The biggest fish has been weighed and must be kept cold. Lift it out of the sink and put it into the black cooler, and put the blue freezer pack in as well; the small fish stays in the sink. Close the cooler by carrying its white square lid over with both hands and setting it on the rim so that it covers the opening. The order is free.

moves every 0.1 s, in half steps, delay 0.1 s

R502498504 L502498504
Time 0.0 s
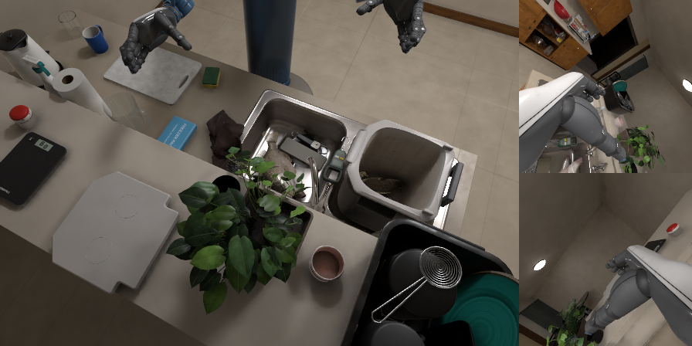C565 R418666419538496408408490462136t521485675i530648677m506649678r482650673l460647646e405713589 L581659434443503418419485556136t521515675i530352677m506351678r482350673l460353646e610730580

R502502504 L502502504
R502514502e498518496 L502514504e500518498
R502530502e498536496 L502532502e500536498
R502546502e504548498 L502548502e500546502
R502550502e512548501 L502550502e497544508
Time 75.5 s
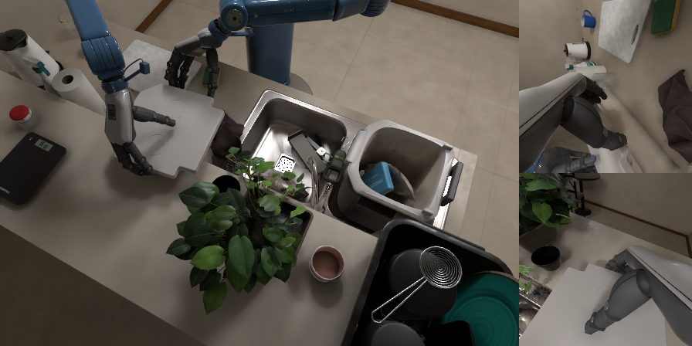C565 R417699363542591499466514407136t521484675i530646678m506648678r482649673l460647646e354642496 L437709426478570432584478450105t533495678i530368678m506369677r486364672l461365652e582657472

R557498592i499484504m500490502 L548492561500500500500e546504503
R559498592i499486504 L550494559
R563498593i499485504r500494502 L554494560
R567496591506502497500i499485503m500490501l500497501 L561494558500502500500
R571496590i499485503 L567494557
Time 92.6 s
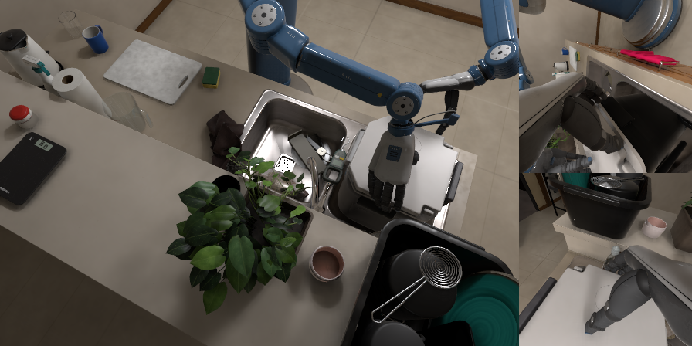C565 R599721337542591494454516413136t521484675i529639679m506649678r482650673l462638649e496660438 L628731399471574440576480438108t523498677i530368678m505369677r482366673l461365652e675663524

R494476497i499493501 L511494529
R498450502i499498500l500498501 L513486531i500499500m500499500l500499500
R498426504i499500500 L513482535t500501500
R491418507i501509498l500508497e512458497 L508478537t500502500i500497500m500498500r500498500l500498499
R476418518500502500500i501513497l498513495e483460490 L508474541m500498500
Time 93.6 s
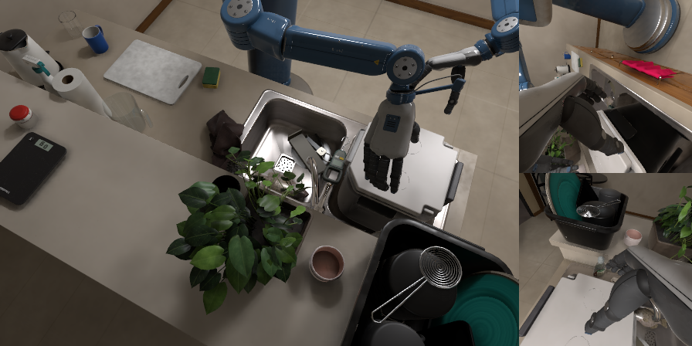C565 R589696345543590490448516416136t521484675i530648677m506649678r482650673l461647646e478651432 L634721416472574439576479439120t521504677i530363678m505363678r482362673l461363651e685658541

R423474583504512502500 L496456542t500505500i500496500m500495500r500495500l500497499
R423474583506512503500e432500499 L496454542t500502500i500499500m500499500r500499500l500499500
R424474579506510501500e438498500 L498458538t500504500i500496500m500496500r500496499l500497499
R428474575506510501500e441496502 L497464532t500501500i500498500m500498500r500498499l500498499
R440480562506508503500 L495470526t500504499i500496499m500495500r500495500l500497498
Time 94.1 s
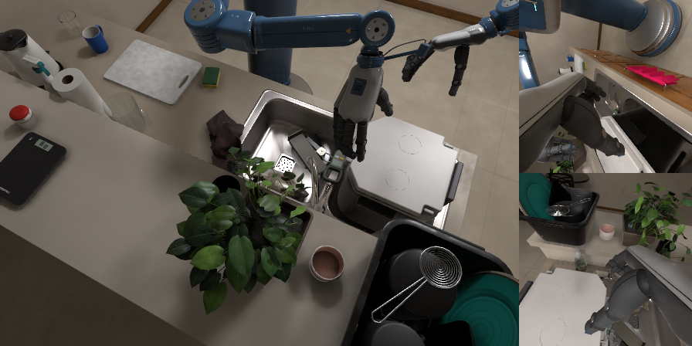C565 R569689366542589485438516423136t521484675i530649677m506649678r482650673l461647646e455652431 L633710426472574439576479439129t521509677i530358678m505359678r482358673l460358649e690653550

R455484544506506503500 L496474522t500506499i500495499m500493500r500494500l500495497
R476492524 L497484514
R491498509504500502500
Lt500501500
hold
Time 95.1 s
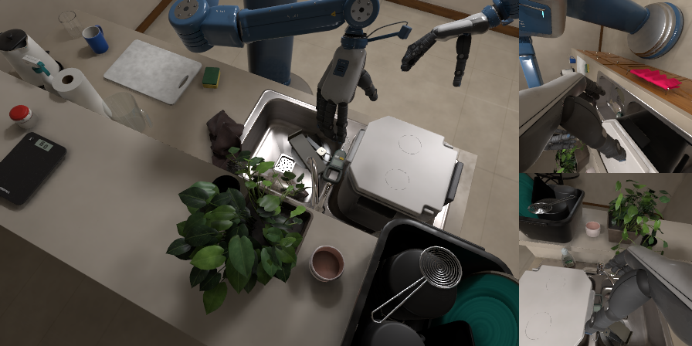C565 R560686375541590485434517426136t521484675i530649677m506649678r482650673l461647646e447651432 L633705430471574440576480438136t521516675i530352677m505351678r482351672l461356648e691651554

hold
R496498502
hold
hold
hold
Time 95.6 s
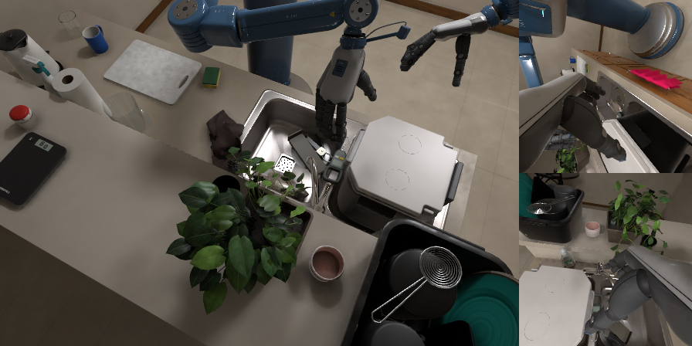C565 R559686375541590485434517426136t521484675i530649677m506649678r482650673l461647646e446651432 L632705430471574440576480438136t521516675i530352677m505351678r482351672l461356648e691651554

hold
hold
hold
hold
hold
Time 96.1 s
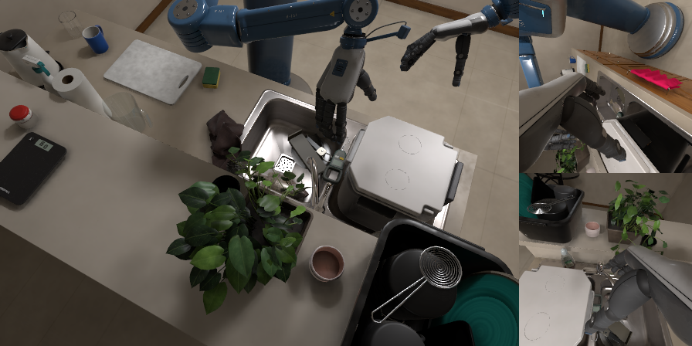C565 R559686375541590485434517426136t521484675i530649677m506649678r482650673l461647646e446651432 L632705430471574440576480438136t521516675i530352677m505351678r482351672l461356648e691651554

hold
hold
hold
hold
hold
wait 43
done
